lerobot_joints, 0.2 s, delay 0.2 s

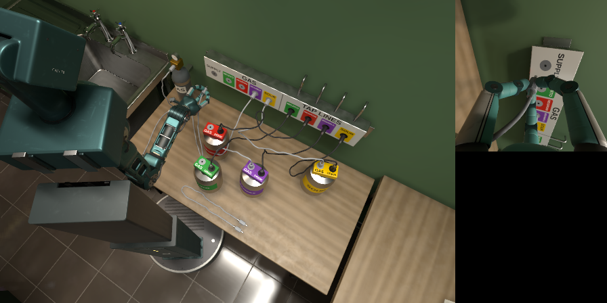R joints 28 -7 112 14 -65 18, 497 -213 273, 81 -54 -23, -6 -47 88, 12, tips 0 -12 149, 15 9 151, -11 6 150. Torso joints 822. Base. Camera -261 -323 1293, 41 1 -91, -3 -100 -2
{"j1.pos": 28.3, "j2.pos": -6.8, "j3.pos": 112.0, "j4.pos": 13.6, "j5.pos": -65.3, "j6.pos": 18.0, "grip.pos": 8, "thumb_x.pos": 0.0, "thumb_y.pos": -12.3, "thumb_z.pos": 149.4, "index_x.pos": 15.3, "index_y.pos": 8.8, "index_z.pos": 150.6, "middle_x.pos": -11.1, "middle_y.pos": 6.4, "middle_z.pos": 149.9, "t1.pos": 822.4, "forward.pos": 0.0, "left.pos": 0.0, "turn_left.pos": 0.0}

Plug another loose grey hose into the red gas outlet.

{"j1.pos": 34.3, "j2.pos": -3.0, "j3.pos": 114.1, "j4.pos": 3.0, "j5.pos": -68.9, "j6.pos": 12.8, "grip.pos": 16, "thumb_x.pos": 0.0, "thumb_y.pos": 13.7, "thumb_z.pos": 132.4, "index_x.pos": -18.1, "index_y.pos": -12.1, "index_z.pos": 122.2, "middle_x.pos": 21.3, "middle_y.pos": -15.0, "middle_z.pos": 119.5, "t1.pos": 822.4, "forward.pos": 0.0, "left.pos": 0.0, "turn_left.pos": 0.0}
